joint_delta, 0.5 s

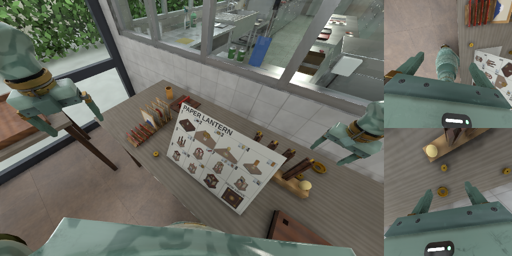R joints 88 80 -96 98 -121 93 -143, 405 -486 982, -1 -1 -100, 73 68 -1, 78. L joints 124 80 -105 124 -120 121 -142, 349 364 1137, 0 0 -100, 57 -82 0, 110. Torso joints 386. Base. Camera 126 6 1419, 64 5 -77, 8 -100 0

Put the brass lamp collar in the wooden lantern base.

R390423500210613356513500 B500500500
